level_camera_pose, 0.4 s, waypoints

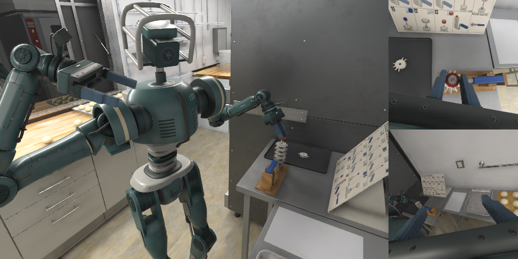R -171 124 510, 93 37 -5, -9 8 -99, 110. L 399 483 969, 40 80 -45, -75 0 -66, 28. Base. Camera 677, -2 41 91, 100 5 0
R457531377593537495491508401110 L600621492540580455425500434028 B500500500

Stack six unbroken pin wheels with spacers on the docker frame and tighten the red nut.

L600623492540580455425500434001
